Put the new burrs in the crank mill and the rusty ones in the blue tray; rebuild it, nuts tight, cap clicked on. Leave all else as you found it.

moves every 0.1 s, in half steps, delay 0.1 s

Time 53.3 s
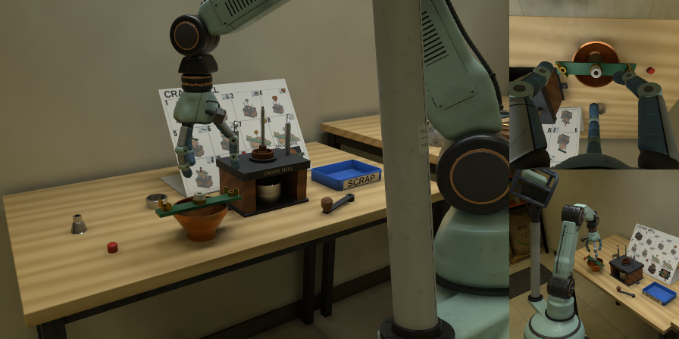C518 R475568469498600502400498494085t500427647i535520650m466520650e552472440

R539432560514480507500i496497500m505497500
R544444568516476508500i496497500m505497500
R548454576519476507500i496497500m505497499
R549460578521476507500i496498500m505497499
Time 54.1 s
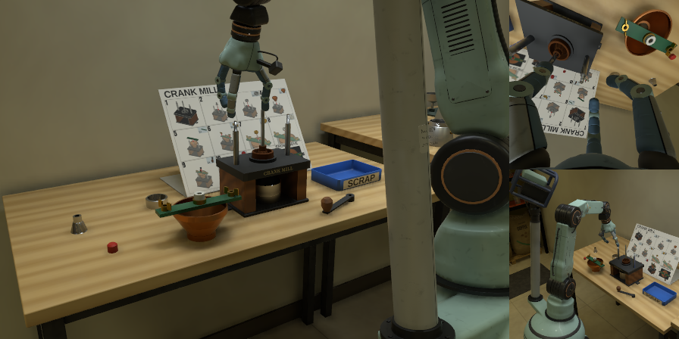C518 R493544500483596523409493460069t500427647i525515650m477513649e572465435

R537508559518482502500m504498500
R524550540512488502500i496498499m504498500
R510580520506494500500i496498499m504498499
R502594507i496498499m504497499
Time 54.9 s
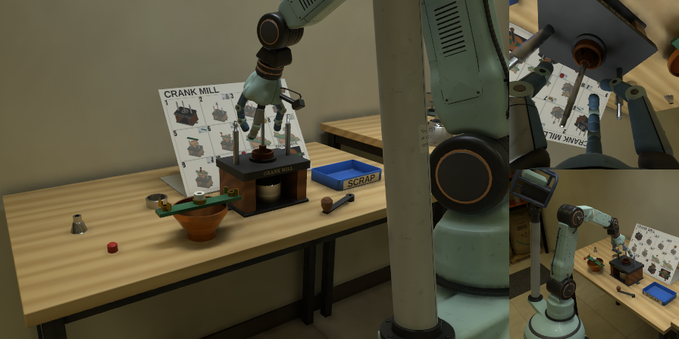C518 R501565514476591533415497447055t500427647i516509647m486508647e570466438

R501516498
hold
Rm501500500
hold
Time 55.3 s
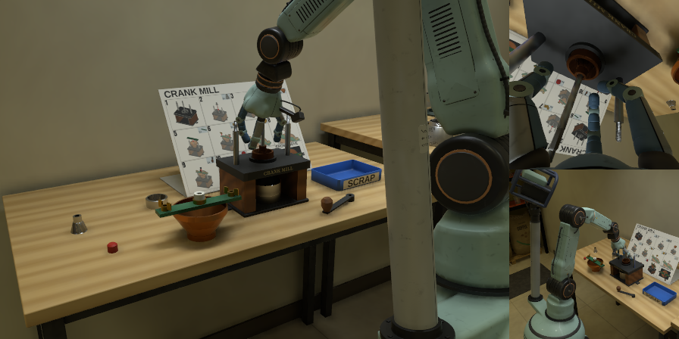C518 R501570514476591533415497447051t500427647i512507646m488507647e569467440

R500502500
R500508500
R500514500
R500520500
R500524500
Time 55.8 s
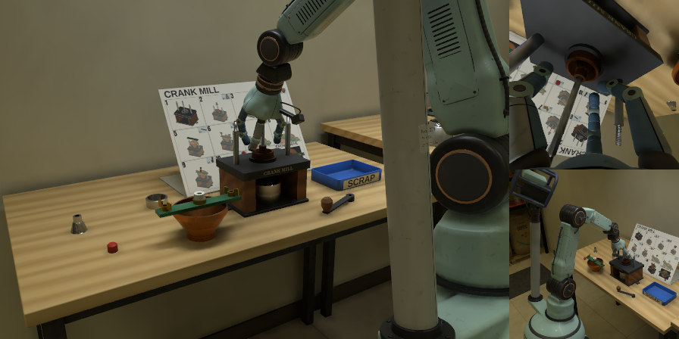C518 R501571514476591533415497447051t500427647i512507646m488507647e568467441

R499522502
R502518501
R500510500
R499504502499500502500
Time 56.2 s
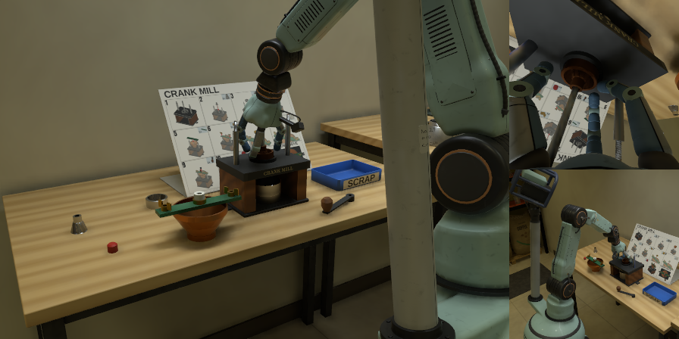C518 R501576514477591533415498447051t500427647i512507646m488507647e566468442

Ri500499501
Ri501499501
Rt500508501i498497500m503498500
Rt500510502
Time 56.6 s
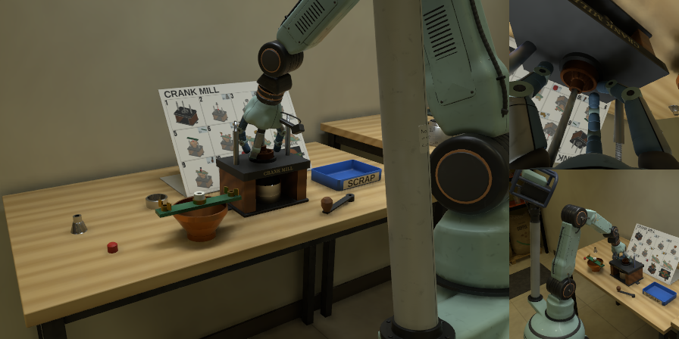C518 R501576514476591534415497447050t500427647i511506647m488507647e566468442

Rt500510502i498497500
Rt500510501i498498500m504498499
Rt500510501i497498500m504498499
Rt500511501i496499499
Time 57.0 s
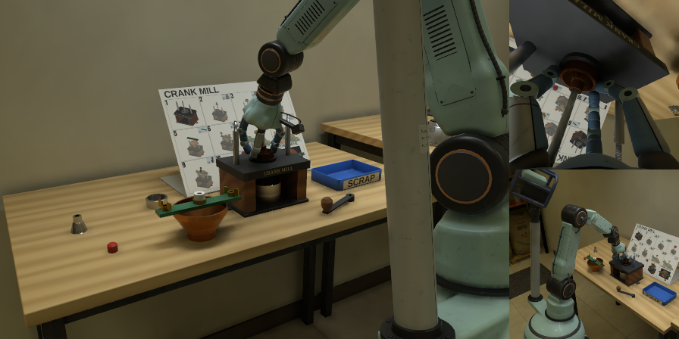C518 R501576514476591534415497447037t500439649i509505647m492505646e566468442

Rt500511501i495497498m502498499
Rt500511500i495496497m504497498
Ri496494497m504496497
Ri496493497m504495497
Ri497493497m504494497
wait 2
R500490500
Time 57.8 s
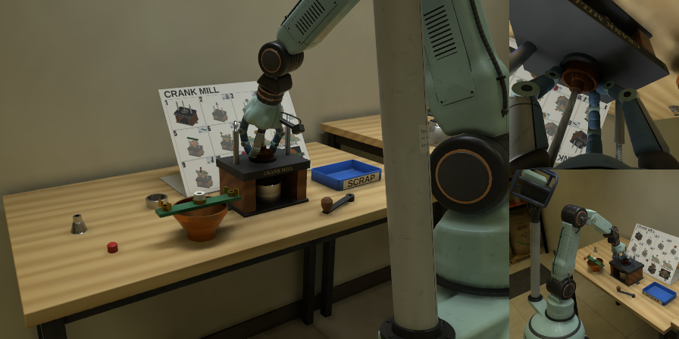C518 R501576514476591534415497447034t500442649i508506647m494504646e566468442

R500476500
R500460500
R500446500
R500424500
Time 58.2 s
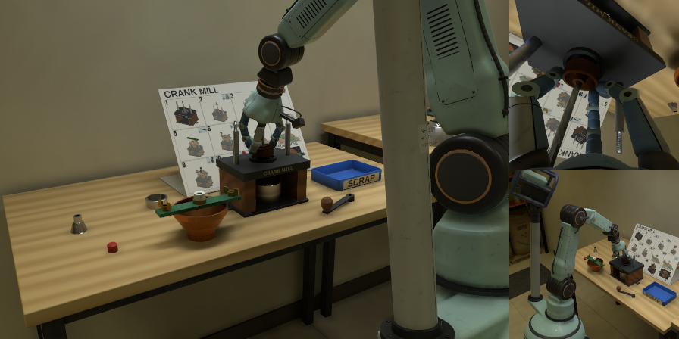C518 R501572514476591533415497447034t500442649i509506648m495503645e568467440

R501404498
R503394499
R504394501
R520416511501504498500
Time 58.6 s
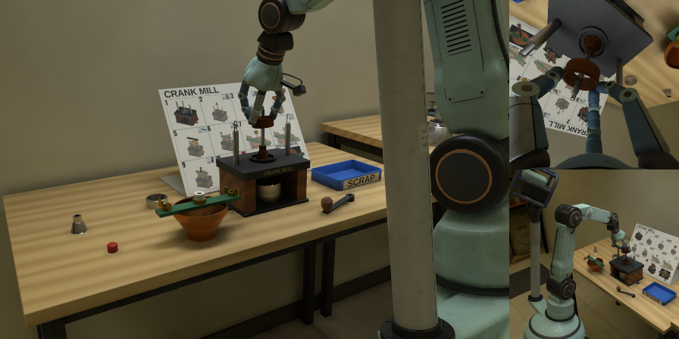C518 R501552514476591533415497447034t500442649i509506648m495503645e574464434

R540442524501508498500
R563482539500512500500
R579518548500514500500
R584534550500516500500
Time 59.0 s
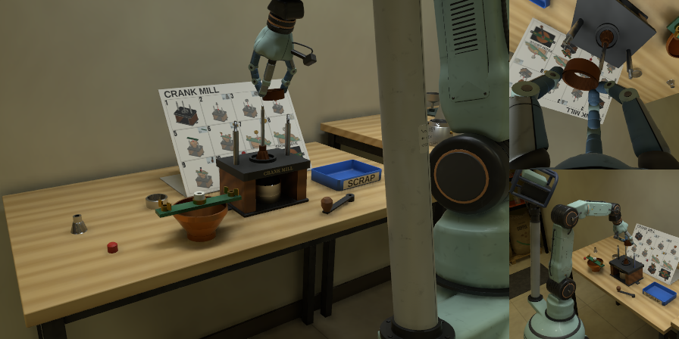C518 R510539519478591534413497452034t500442649i509506648m495503645e578463431

R588536551499516497500
R588534551501516498500
R586534553501516498500
R586534551501516498500
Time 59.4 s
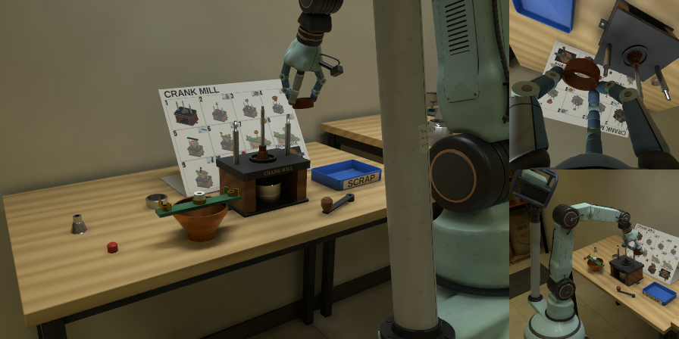C518 R529547530482591536408497462034t500442649i509506648m495503645e577464433

R586534551501516498500
R586540551501516498500
R580544549503516499500
R575556545503514499500
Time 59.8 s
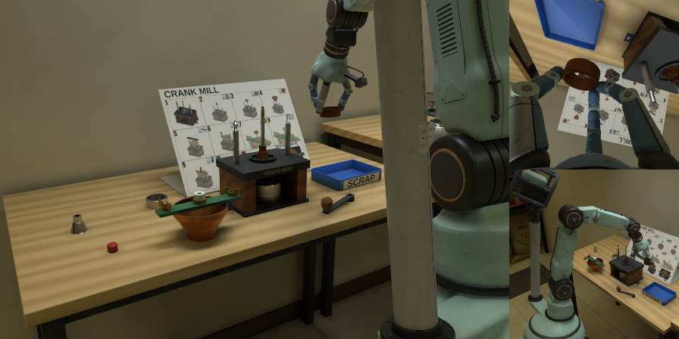C518 R548555541486592538404497473034t500442649i509506648m495503645e576465439

R567566540503512499500
R554580533501510498500
R542590525500508500500
R528590518502506501500
